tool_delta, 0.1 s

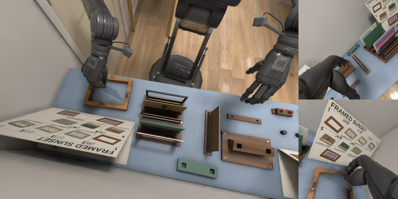R -186 523 264, -3 100 -2, -56 -3 -83, 0, tips 15 41 125, 24 52 126, 7 54 125, -10 43 56, -22 42 51. L 354 454 225, 0 100 0, 35 0 94, 96, tips 15 12 123, 21 -106 124, 4 -106 125, -13 -107 122, -28 -104 102. Base. Camera 1446, 1 94 35, 100 -1 0

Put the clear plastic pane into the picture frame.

R499499507496498510501t504515495i498492497m499494497r500500500l501499500 L500500500 B500500500
